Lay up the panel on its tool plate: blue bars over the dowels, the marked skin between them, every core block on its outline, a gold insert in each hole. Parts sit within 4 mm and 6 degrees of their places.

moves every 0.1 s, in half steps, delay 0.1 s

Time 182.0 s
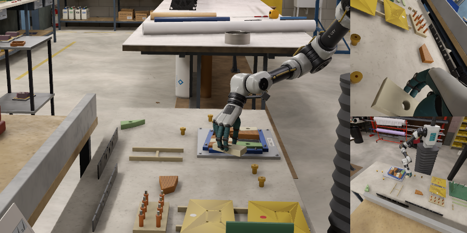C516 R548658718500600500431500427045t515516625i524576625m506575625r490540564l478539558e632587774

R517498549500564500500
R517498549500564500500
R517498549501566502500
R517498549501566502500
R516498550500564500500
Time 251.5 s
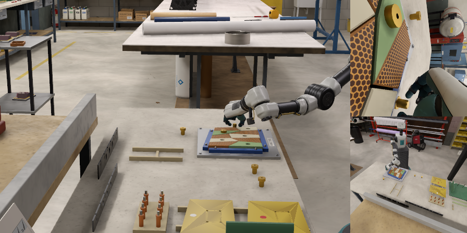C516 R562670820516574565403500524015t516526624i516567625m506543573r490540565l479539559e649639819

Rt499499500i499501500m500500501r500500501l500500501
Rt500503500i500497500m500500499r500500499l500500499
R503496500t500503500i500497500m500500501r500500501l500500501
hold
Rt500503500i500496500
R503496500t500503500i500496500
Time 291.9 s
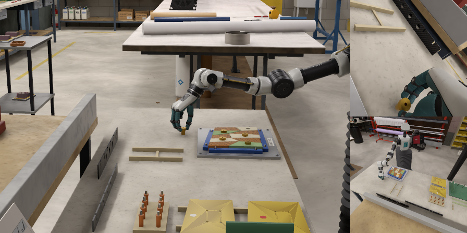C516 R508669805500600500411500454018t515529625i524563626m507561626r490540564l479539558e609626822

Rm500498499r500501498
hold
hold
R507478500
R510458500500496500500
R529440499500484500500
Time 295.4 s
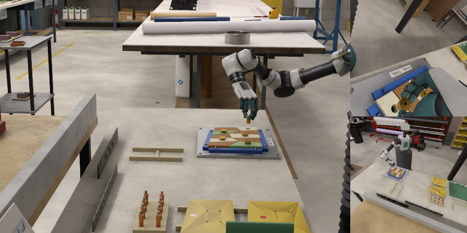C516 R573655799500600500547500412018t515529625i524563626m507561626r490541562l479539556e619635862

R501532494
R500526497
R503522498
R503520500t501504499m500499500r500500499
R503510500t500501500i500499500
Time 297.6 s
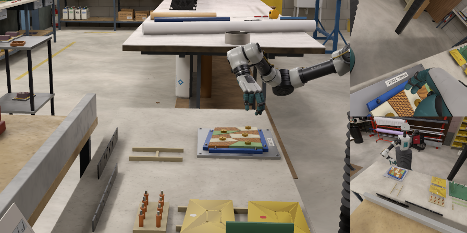C516 R581644794499600500547500412059t515510625i524584626m507584625r490541566l479539559e618632862

R560480470
R536492482
R517496493
hold
hold
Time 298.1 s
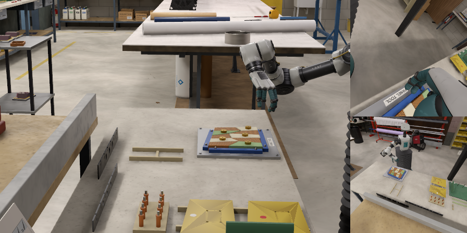C516 R589642790499600500547500412060t515510625i524584626m507585625r490541566l479539559e619632864

hold
hold
hold
hold
hold
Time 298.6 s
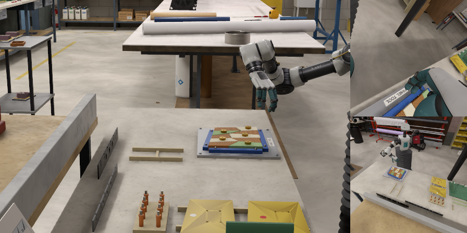C516 R589642790499600500547500412060t515510625i524584626m507585625r490541566l479539559e619632864

hold
hold
hold
hold
hold
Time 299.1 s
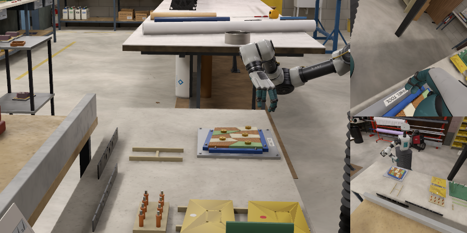C516 R589642790500600500547500412060t515510625i524584626m507585625r490541566l479539559e619632864

done
